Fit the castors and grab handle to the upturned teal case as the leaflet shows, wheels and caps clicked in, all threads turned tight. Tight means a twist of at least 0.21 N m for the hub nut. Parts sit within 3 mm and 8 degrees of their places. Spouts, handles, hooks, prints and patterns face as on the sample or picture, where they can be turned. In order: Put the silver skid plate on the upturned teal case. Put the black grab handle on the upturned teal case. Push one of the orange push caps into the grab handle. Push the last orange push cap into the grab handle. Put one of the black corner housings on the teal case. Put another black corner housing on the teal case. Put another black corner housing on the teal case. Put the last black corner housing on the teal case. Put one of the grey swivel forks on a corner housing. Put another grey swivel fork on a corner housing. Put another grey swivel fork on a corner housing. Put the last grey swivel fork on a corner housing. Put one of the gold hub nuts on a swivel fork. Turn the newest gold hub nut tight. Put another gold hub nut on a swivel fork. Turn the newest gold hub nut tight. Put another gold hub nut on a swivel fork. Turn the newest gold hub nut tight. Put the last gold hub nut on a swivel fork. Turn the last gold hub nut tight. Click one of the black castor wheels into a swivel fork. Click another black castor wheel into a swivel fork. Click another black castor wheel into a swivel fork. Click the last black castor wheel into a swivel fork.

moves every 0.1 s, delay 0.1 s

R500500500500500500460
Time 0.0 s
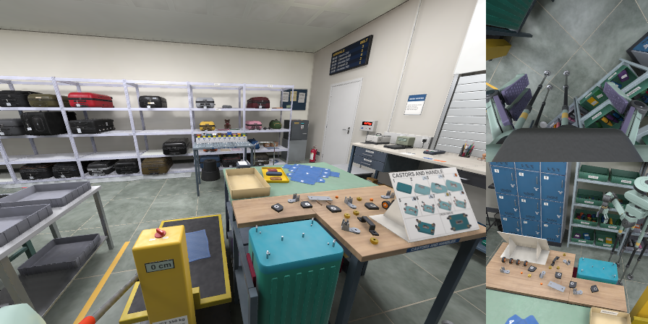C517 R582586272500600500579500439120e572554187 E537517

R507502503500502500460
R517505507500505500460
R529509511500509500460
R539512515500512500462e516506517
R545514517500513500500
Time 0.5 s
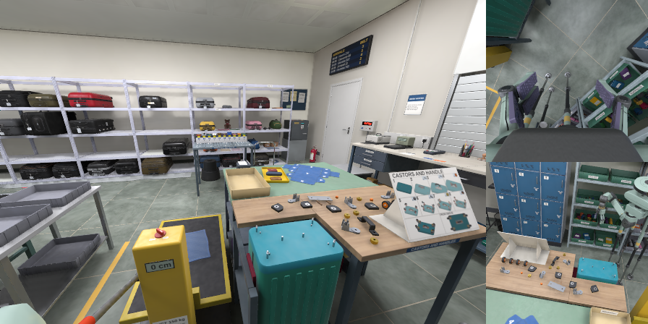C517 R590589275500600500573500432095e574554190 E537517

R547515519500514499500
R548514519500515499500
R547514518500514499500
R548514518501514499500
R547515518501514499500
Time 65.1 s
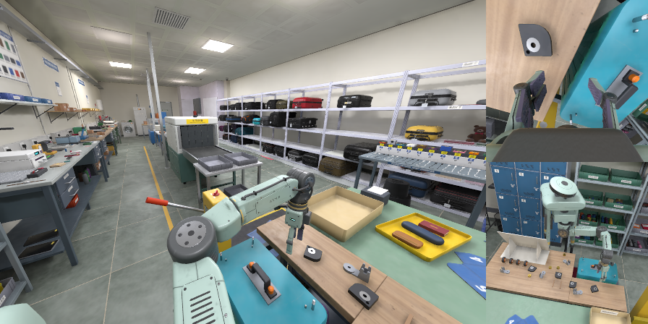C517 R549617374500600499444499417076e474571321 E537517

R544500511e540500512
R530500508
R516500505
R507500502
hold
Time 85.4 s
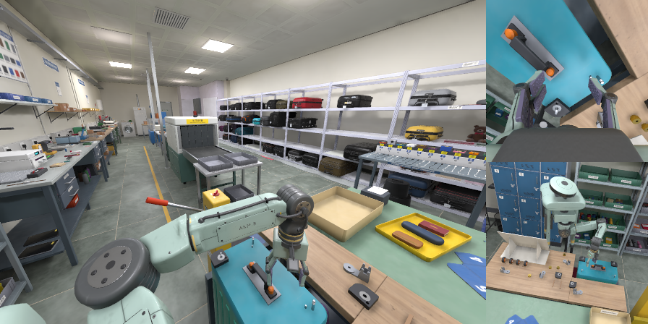C517 R533617338499600500598501479076e449569304 E537517

R547500472500519499500e531496523
R548500471499519500500e536496525
R548500471499519500500e539496524
R549500471500520499500
R547500472500519499500
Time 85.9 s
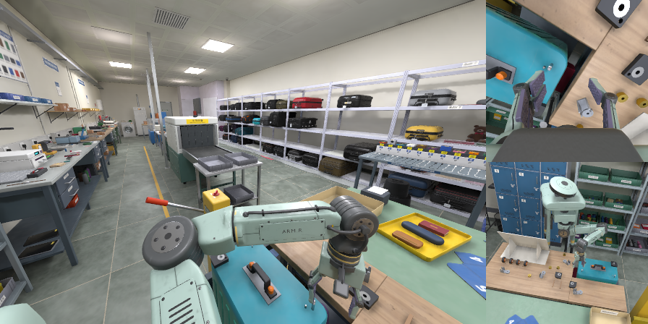C517 R558616322499600500585501447076e467567316 E537517

R548500472500519499500
R548500472499519500500e550496516
R548500471500520500500e552495513
R546500472500519499500e551495509
R537500478500515499500
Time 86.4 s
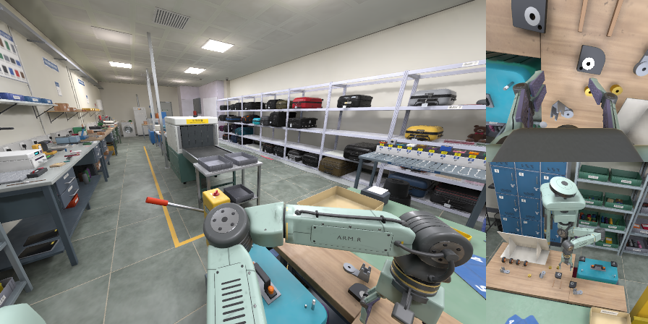C517 R582616307499600500561501421076e492565325 E537517

R526500485500510499500
R514500492500505499500
R506500496
R502500499499501500500
hold
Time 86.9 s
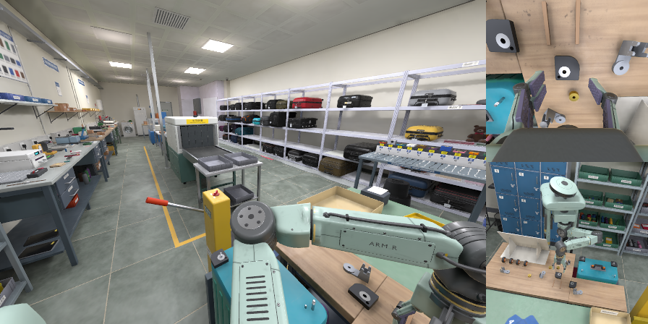C517 R592616301500600500550500414076e506565327 E537517

R500500500500500500500
hold
hold
hold
hold
R499511500
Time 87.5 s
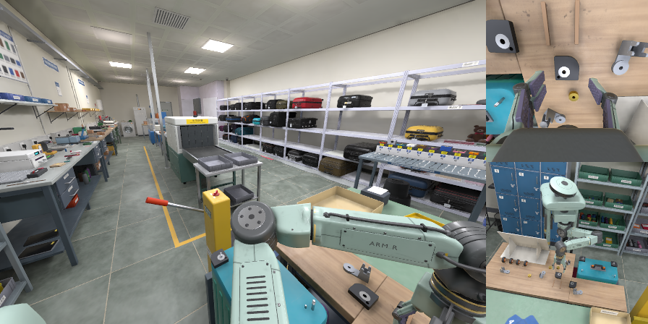C517 R592616301500600500550500413076e506565327 E537517

R499521500
R500528500
R500526500
R500523500e499508502
R500518500500500500468
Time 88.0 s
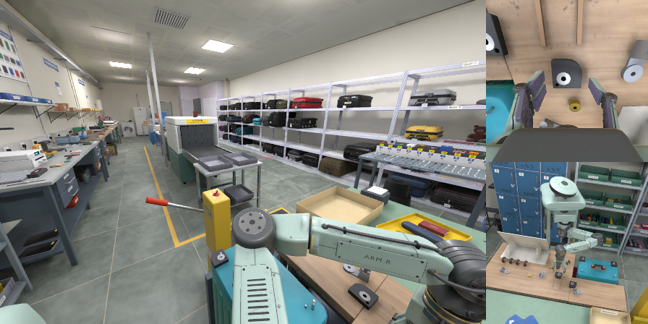C517 R592627301500600500550500413076e506570328 E537517

R500511501
R500505500
R500502500
hold
hold
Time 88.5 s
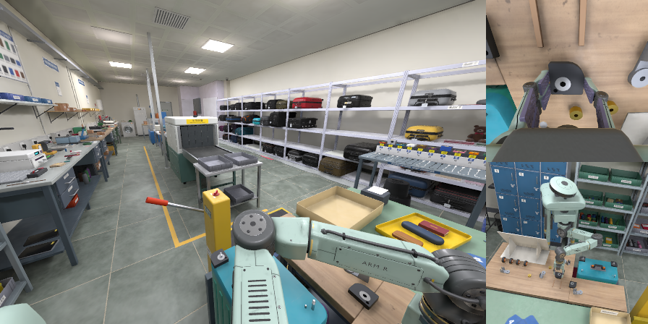C517 R592631301500600500550500413058e506572329 E537517

hold
hold
R498487502
R493473505
R481465513
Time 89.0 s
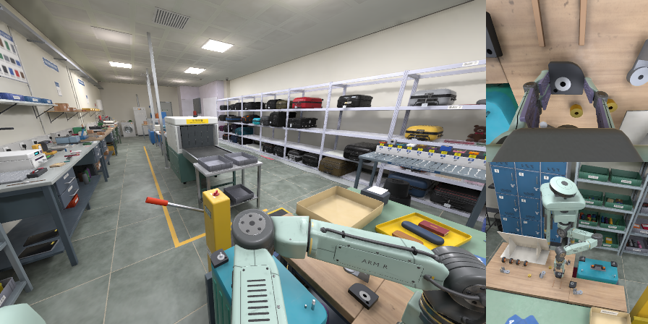C517 R592628302500600500550500413057e506571329 E537517

R468468521500499500500e462490493
R458478527e453493490
R454487530500498500500
R452494532
R452498532500499501500
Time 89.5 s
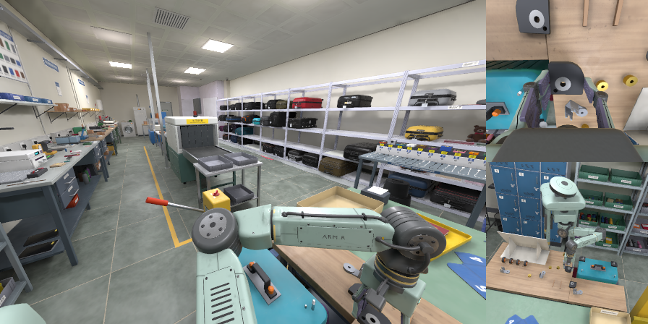C517 R573616314501600500552500414057e486568325 E537517

R452500532500499501500e455509483
R454502531e458500479
R465506523e468492480
R478511514500499501500e481494487
R490510506
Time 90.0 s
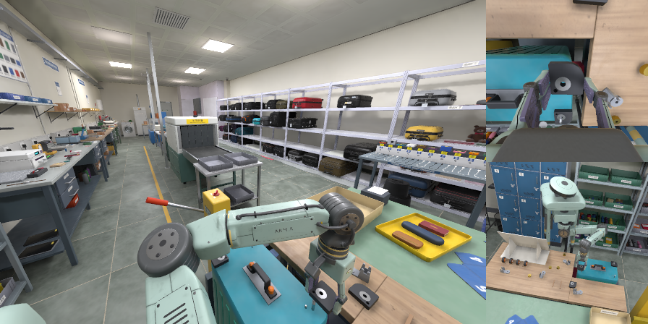C517 R552618329501600500553499415057e464571316 E537517

R496505503
hold
R500500500
hold
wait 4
R500504500
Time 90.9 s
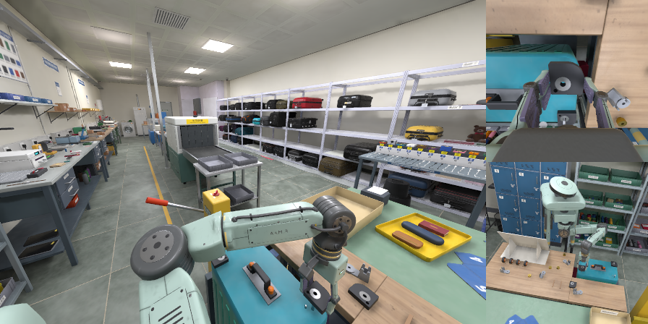C517 R550620330500600500553500415057e462571315 E537517

R501508500
R501509500499500499500
R500507501498500498500
R498507502497500497500
R498507503497500498500
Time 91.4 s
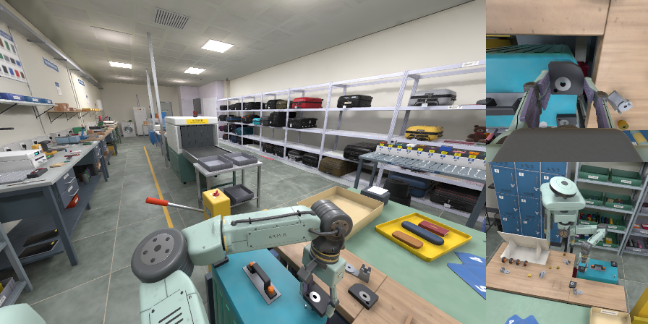C517 R550623330502600498553497415057e461573315 E537517

R499507502498499499500
R499506502
R500506500503500502500
R500505499505500503500
R501509499504500503500
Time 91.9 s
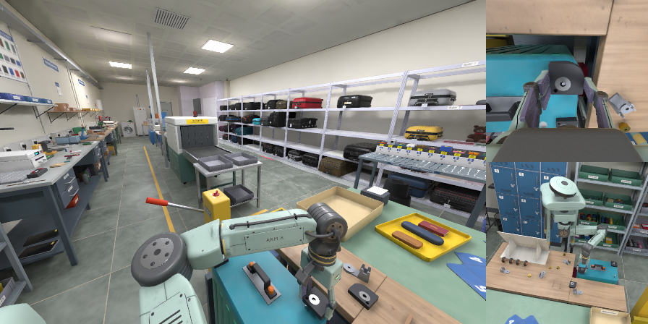C517 R550626331502600498554497416057e460576315 E537517

R500514499
R500518499e499503500
R500522499e498507500
R500523499
hold
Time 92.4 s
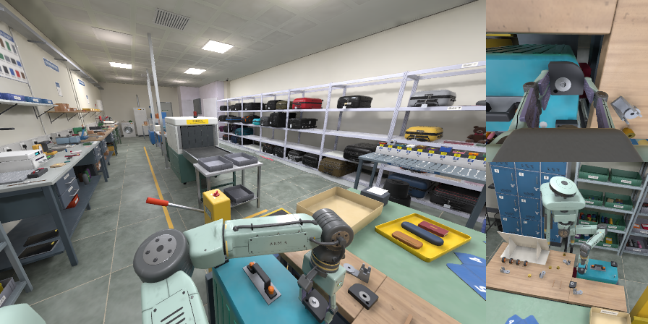C516 R550630330500600500554500416057e461574316 E537517

hold
hold
hold
hold
hold
R500500500500500500511
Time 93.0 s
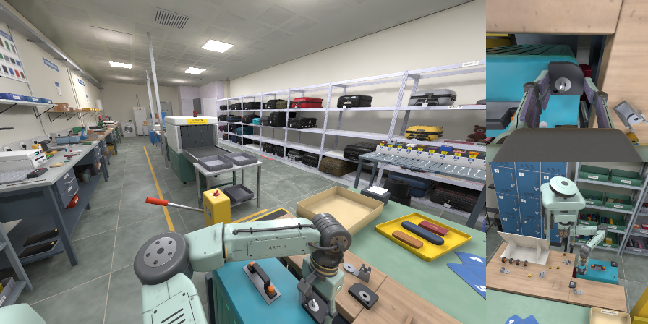C517 R550632330500600500554500416057e461576316 E537517

hold
hold
hold
hold
hold
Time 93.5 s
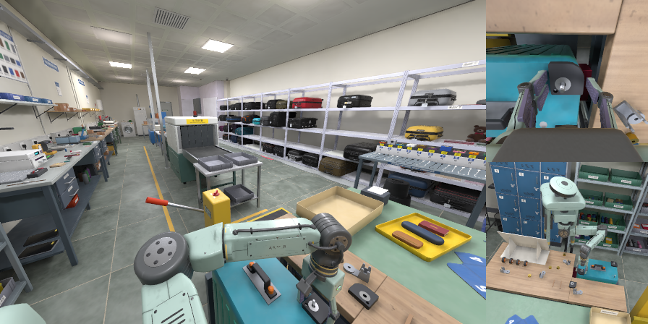C517 R550632330500600500554500416068e461576315 E537517

R503488501
R509476502500500500508
R523470505500501500500
R537472509500502500500e537482516
R548478512500503500500e548483519
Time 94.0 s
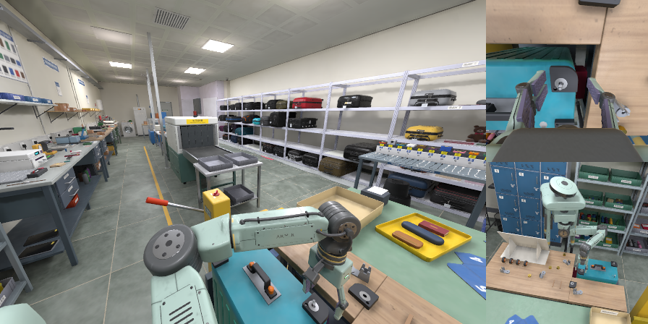C517 R556622331500600500553499415075e465573317 E537517

R552485513501503500500e551487518
R553492513501502500500e553495517
R551496512500502500500e550497513
R541499510500502500500
R530500507
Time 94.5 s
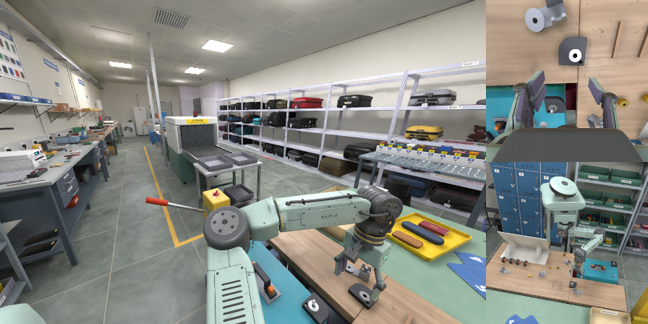C517 R582616337499600499549499413076e491567326 E537517

R516500504501501499500
R507500502
hold
hold
hold
hold
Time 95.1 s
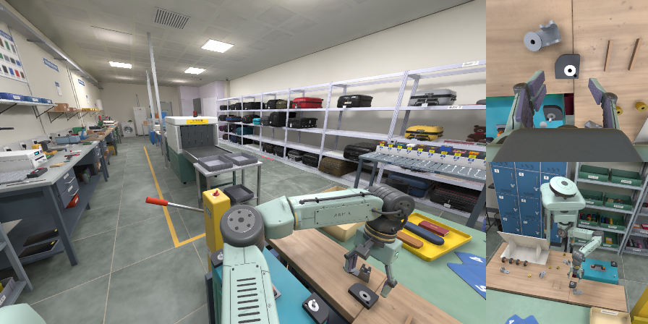C517 R589616339500600500548500412076e500567327 E537517

hold
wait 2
R500511500
R500522500
R500528500e498512503
R500527500e498509502
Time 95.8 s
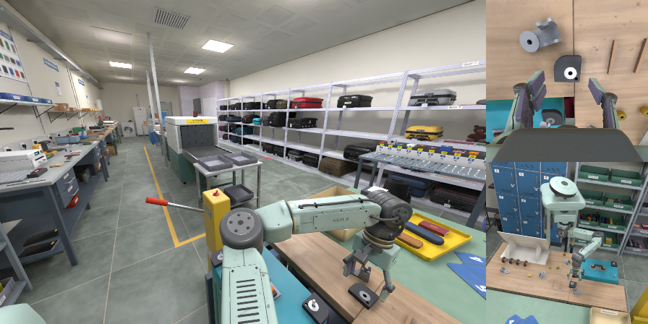C517 R588620339500600500548500412076e499570328 E537517

R500523500
R500518500500500500468
R500511500
R500506500
hold
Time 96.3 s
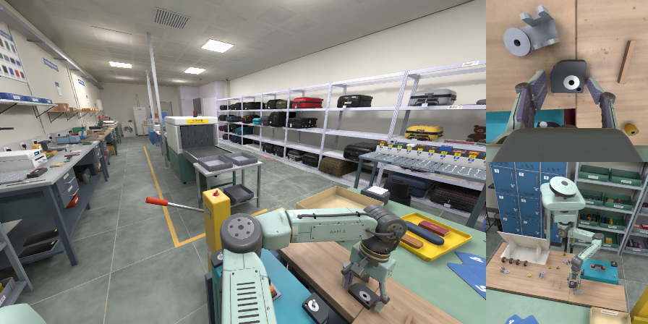C517 R588631339500600500548500412069e499574329 E537517

hold
hold
hold
hold
R497487502
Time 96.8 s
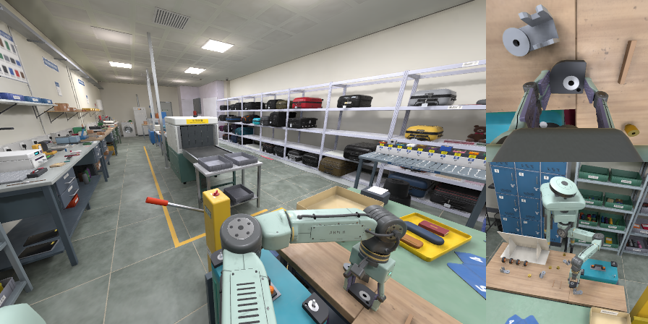C517 R588632339500600500548500412057e499575329 E537517

R492475506
R480469514
R468471521500499500500e475486492
R459478527e469490491
R457485530500499500500e469496491
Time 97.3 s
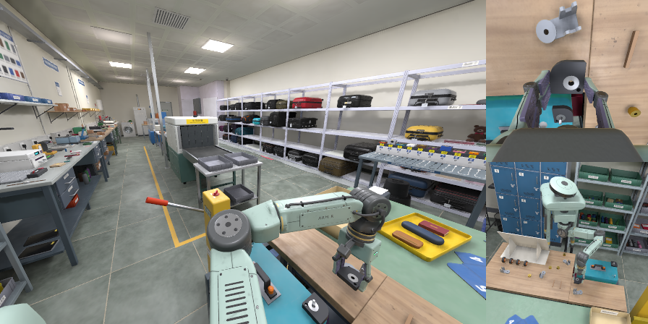C517 R579619345500600500549500413057e493570327 E537517

R455492531e469501491
R455496531500499501500e472502491
R455498530e474502491
R454499530500499501500e475502490
R453500531e478503491
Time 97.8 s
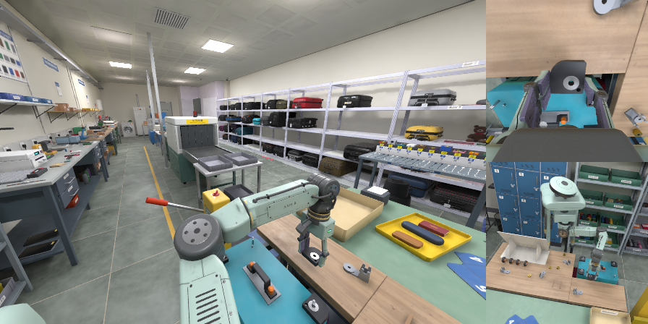C517 R558616360500600500550500413057e477570322 E537517

R454500531501498500500e479505491
R454500532e482504492
R454500532e485503493
R454501531500499501500e489502494
R455502530e491503495
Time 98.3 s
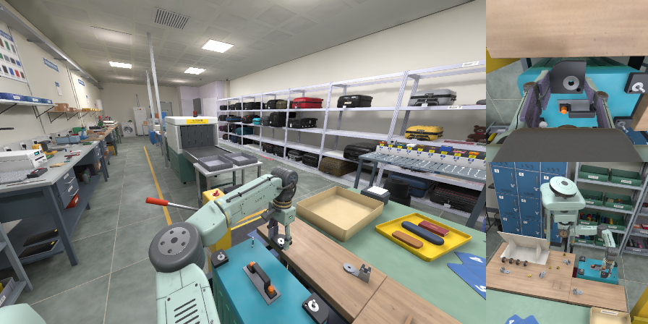C517 R534616376500600500551500414057e467572318 E537517

R455503530e494502497
R455504530501499500500e495502498
R466506523
R478508515
R489506508
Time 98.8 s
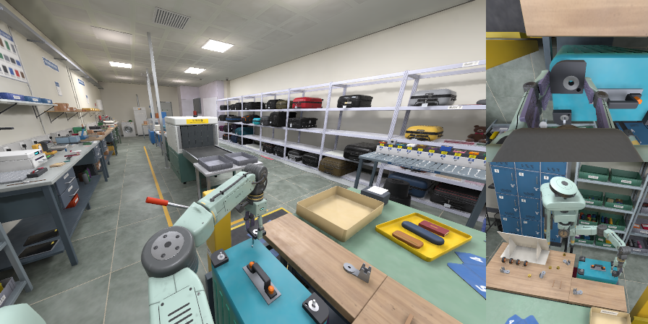C517 R511618392501600500553500415057e464574317 E537517

R495503504
hold
hold
hold
R500500500
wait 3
R500504500500499500500
R500508500
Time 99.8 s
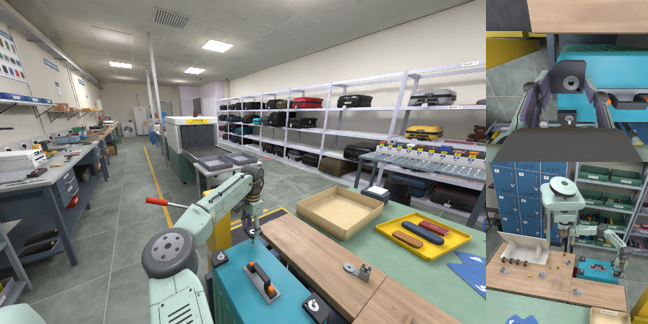C517 R509620394500600500553500415057e464575317 E537517

R500510501498500499500
R500508501497500498500
R500507502496500498500
R499507502497500498500
R498507502
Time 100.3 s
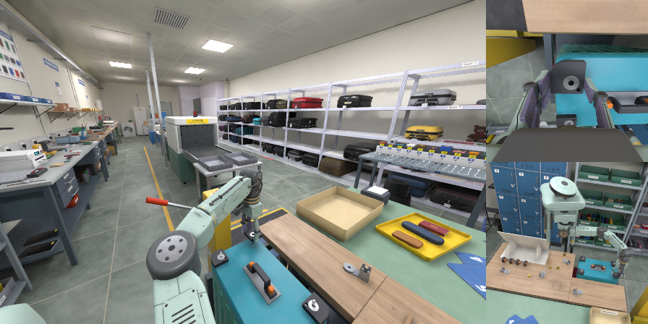C517 R509624394503600496553495416057e465578318 E537517

R498507501
R499505500503500502500
R500505499505500504500
R500507499505500503500
R500510499
